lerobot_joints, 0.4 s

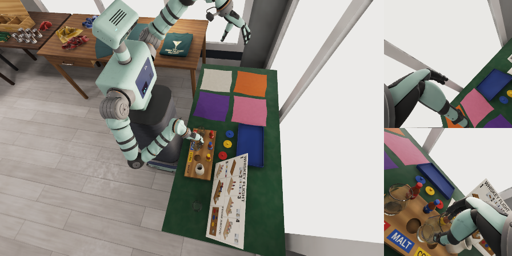R joints 11 33 -33 128 39 -106 81, 382 -177 157, 2 -2 -100, 100 -2 2, 43, tips 13 9 105, 18 64 105, 3 65 105. L joints 127 50 -80 75 130 -108 88, 508 92 660, 0 0 -100, -100 0 0, 81, tips 13 10 103, 18 -89 104, 3 -90 105. Torso joints 358. Base. Camera 515 -601 1129, -16 46 -87, 97 22 -6
{"right_j1.pos": 11.1, "right_j2.pos": 32.9, "right_j3.pos": -32.5, "right_j4.pos": 127.7, "right_j5.pos": 39.0, "right_j6.pos": -106.2, "right_j7.pos": 80.6, "right_grip.pos": 53, "right_thumb_x.pos": 12.5, "right_thumb_y.pos": 9.2, "right_thumb_z.pos": 104.6, "right_index_x.pos": 18.1, "right_index_y.pos": 64.3, "right_index_z.pos": 105.0, "right_middle_x.pos": 3.1, "right_middle_y.pos": 64.9, "right_middle_z.pos": 105.2, "left_j1.pos": 127.3, "left_j2.pos": 50.4, "left_j3.pos": -79.9, "left_j4.pos": 75.3, "left_j5.pos": 129.8, "left_j6.pos": -107.6, "left_j7.pos": 87.6, "left_grip.pos": 100, "left_thumb_x.pos": 12.7, "left_thumb_y.pos": 10.3, "left_thumb_z.pos": 103.3, "left_index_x.pos": 17.8, "left_index_y.pos": -89.1, "left_index_z.pos": 104.3, "left_middle_x.pos": 3.4, "left_middle_y.pos": -89.5, "left_middle_z.pos": 105.2, "t1.pos": 358.4, "forward.pos": 0.0, "left.pos": 0.0, "turn_left.pos": 0.0}

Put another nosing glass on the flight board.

{"right_j1.pos": 13.7, "right_j2.pos": 29.6, "right_j3.pos": -36.6, "right_j4.pos": 123.6, "right_j5.pos": 35.6, "right_j6.pos": -103.6, "right_j7.pos": 79.3, "right_grip.pos": 35, "right_thumb_x.pos": 13.0, "right_thumb_y.pos": 27.3, "right_thumb_z.pos": 102.4, "right_index_x.pos": 17.6, "right_index_y.pos": 54.2, "right_index_z.pos": 103.1, "right_middle_x.pos": 3.4, "right_middle_y.pos": 57.7, "right_middle_z.pos": 103.4, "left_j1.pos": 127.3, "left_j2.pos": 50.4, "left_j3.pos": -79.9, "left_j4.pos": 75.4, "left_j5.pos": 129.8, "left_j6.pos": -107.6, "left_j7.pos": 87.6, "left_grip.pos": 100, "left_thumb_x.pos": 12.7, "left_thumb_y.pos": 10.3, "left_thumb_z.pos": 103.3, "left_index_x.pos": 17.8, "left_index_y.pos": -89.1, "left_index_z.pos": 104.3, "left_middle_x.pos": 3.4, "left_middle_y.pos": -89.6, "left_middle_z.pos": 105.2, "t1.pos": 358.5, "forward.pos": 0.1, "left.pos": 0.1, "turn_left.pos": 0.0}
